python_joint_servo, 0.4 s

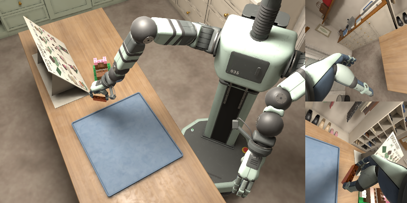R joints 130 27 -38 113 7 16 36, 335 -575 130, -1 0 -100, 24 -97 -1, 38, tips 13 5 105, 12 75 106, 5 37 54, -8 35 48. L joints 152 4 32 94 33 -22 -2, 571 93 390, 0 0 -100, -100 0 0, 81, tips 13 10 103, 18 -89 104, 3 -89 105, -11 -90 102. Torso joints 795. Base. Camera 996 -12 1280, -53 -23 -82, -41 91 0
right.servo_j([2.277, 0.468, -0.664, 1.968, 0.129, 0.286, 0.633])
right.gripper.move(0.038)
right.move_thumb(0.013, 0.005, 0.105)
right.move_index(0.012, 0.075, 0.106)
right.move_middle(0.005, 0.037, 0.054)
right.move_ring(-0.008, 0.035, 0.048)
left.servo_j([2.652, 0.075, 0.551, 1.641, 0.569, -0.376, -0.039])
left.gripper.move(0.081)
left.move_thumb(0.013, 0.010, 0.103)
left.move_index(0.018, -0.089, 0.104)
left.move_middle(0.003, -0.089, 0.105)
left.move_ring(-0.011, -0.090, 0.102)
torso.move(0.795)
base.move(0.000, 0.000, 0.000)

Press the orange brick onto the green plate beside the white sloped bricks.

right.servo_j([2.450, 0.680, -1.068, 1.895, -0.238, 0.291, 0.173])
right.gripper.move(0.024)
right.move_thumb(0.015, 0.035, 0.100)
right.move_index(0.015, 0.047, 0.102)
right.move_middle(0.005, 0.038, 0.053)
left.servo_j([2.651, 0.077, 0.549, 1.640, 0.567, -0.375, -0.041])
